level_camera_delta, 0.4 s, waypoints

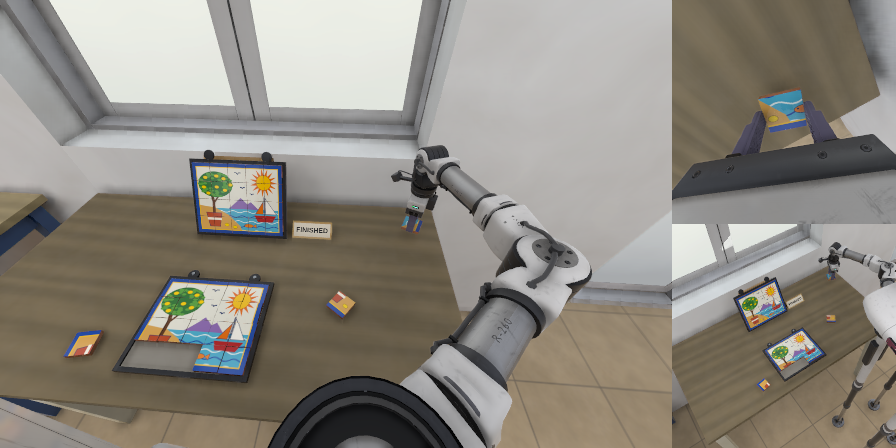R 242 568 574, 0 100 1, 46 -1 89, 54. Base. Camera 633, 0 71 70, 100 0 0

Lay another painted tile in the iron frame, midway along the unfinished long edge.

R377495419499529500491
